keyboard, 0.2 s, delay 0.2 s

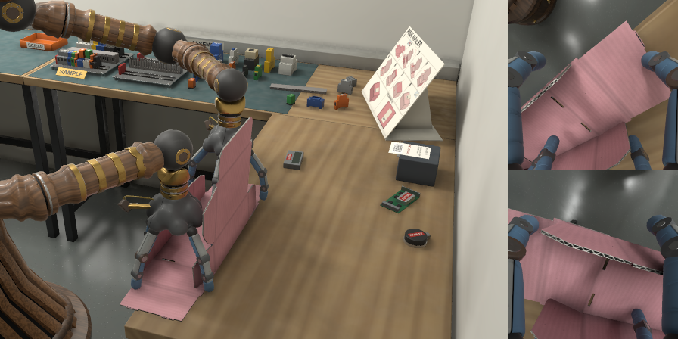R -153 840 1074, 0 100 -1, 72 1 69, 195, tips 0 -110 179, 109 -1 179, 0 111 178, -109 0 179. L -53 815 1358, -3 99 -10, 24 10 97, 180, tips 0 100 179, 100 0 179, 0 -100 179, -99 0 179. Base. Camera 1707, 1 49 87, 100 -2 0

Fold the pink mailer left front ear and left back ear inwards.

R> x10 L> x5 thumb 0 2 0
